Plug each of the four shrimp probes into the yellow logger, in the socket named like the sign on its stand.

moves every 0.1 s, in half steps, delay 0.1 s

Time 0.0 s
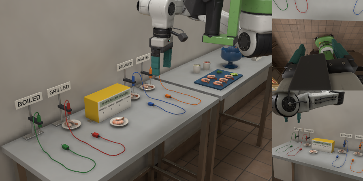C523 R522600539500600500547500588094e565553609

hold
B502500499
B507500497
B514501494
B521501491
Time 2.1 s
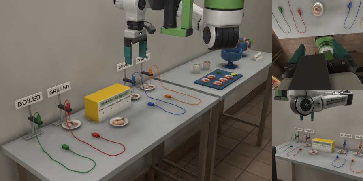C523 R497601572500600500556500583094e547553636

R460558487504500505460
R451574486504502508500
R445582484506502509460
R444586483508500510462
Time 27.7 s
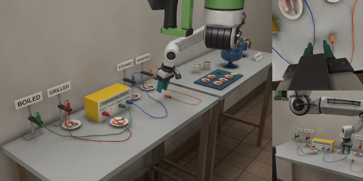C523 R533672660481597518568500574038e613571635

R546508536
R527504521
R510500510500502500500
hold
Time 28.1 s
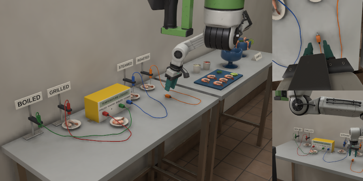C523 R543674668481597518568500573038e619572632

R498500499
hold
hold
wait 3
R497518501
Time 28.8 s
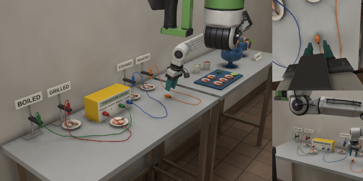C523 R544674669481597518569500573038e620572632

R496538502500498500500e492532502
R495548504e490544500
R495544504500500500462
R496538502
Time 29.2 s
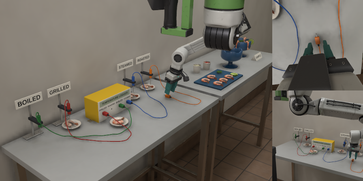C523 R543680669481597517568500573038e618578633

R499530502
R500516500
R500506500
hold
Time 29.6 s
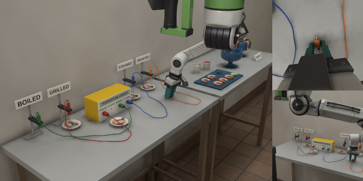C523 R542687670481597517568500573026e616583633

hold
hold
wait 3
R502498501
hold
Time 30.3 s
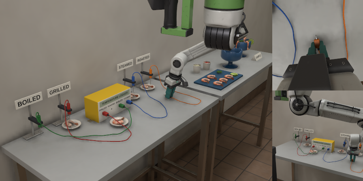C523 R542687670481597518568500573017e616583633

hold
R500500500
hold
R498488496
R492468490
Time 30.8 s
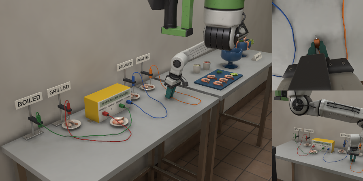C523 R543687670481597518568500573017e616583633

R482446480
R469428467
R456428451500498500500
R442444436
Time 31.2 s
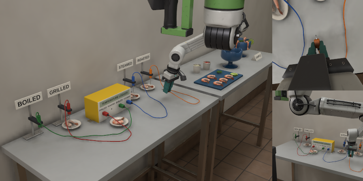C523 R538674665481596518568500573017e616575634

R430468425e456484518
R423486421500498500500
R423498418
R423500418500498500500
